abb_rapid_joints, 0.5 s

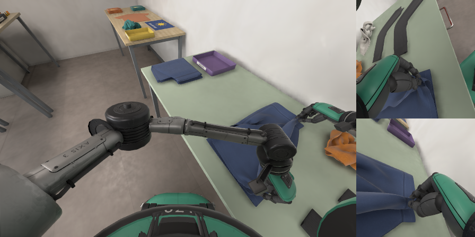R joints -13 61 24 80 98 -41 -45, 476 -584 852, 29 4 -95, 95 12 30, 0, tips 18 36 124, 21 51 126, 3 46 125, -13 47 121, -28 49 110. L joints 73 -16 -93 87 84 -66 -33, 181 -261 857, 7 9 -99, 68 73 11, 0, tips 16 -46 125, 21 -59 125, 5 -38 120, -12 -46 122, -28 -49 109. Torso joints 254. Base. Head 0 46. Camera 129 0 1299, 61 0 -79, 0 -100 0
T_ROB_R: MoveAbsJ [-13.0,61.1,23.6,79.8,98.1,-41.4,-44.6], vmax, fine, tool0;
T_ROB_R: g_MoveTo 0.0;
T_ROB_R: Set_thumb [18.1,36.1,124.0];
T_ROB_R: Set_index [21.4,51.4,126.0];
T_ROB_R: Set_middle [3.4,46.4,125.0];
T_ROB_R: Set_ring [-12.6,47.0,121.5];
T_ROB_R: Set_little [-27.6,48.9,109.6];
T_ROB_L: MoveAbsJ [72.9,-15.5,-93.0,86.8,83.6,-66.3,-33.5], vmax, fine, tool0;
T_ROB_L: g_MoveTo 0.0;
T_ROB_L: Set_thumb [16.1,-45.7,124.8];
T_ROB_L: Set_index [21.1,-58.5,125.4];
T_ROB_L: Set_middle [5.0,-37.9,119.9];
T_ROB_L: Set_ring [-12.4,-46.4,121.9];
T_ROB_L: Set_little [-27.8,-48.9,109.2];
Set_torso [253.6];
Set_base [0.0,0.0,0.0];
Set_head [-0.1,45.8];

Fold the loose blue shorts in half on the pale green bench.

T_ROB_R: MoveAbsJ [-12.1,57.3,24.6,77.9,100.7,-41.7,-51.9], vmax, fine, tool0;
T_ROB_R: Set_thumb [21.6,78.4,99.3];
T_ROB_R: Set_index [18.0,23.7,111.1];
T_ROB_R: Set_middle [5.8,35.3,118.1];
T_ROB_R: Set_ring [-12.5,47.6,121.6];
T_ROB_R: Set_little [-27.7,49.3,109.6];
T_ROB_L: MoveAbsJ [66.8,-17.3,-92.6,84.5,77.4,-69.5,-34.8], vmax, fine, tool0;
T_ROB_L: Set_thumb [21.3,-89.2,97.6];
T_ROB_L: Set_index [19.6,-33.6,113.7];
T_ROB_L: Set_middle [5.6,-34.9,117.7];
T_ROB_L: Set_little [-27.8,-49.1,108.6];
Set_base [-0.1,-0.1,0.0];
Set_head [0.0,45.8];
